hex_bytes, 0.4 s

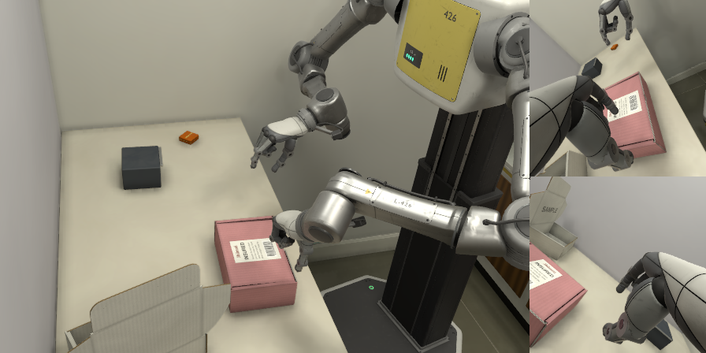R 58 845 1225, -38 91 -18, -82 -42 -39, 36, tips 13 15 134, 16 86 135, 7 48 80, -11 43 71. L 116 862 919, -4 100 6, 49 7 -87, 43, tips 12 -10 134, 16 -91 135, 7 -47 80, -11 -43 71. Base. Camera 1037, 4 58 81, 100 -7 0

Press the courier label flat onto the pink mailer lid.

80A8047F57FB7EE80BA8880080080080080080080080080080080080071CAF866E8287EE647963800800800800800800800800800800800800800800800
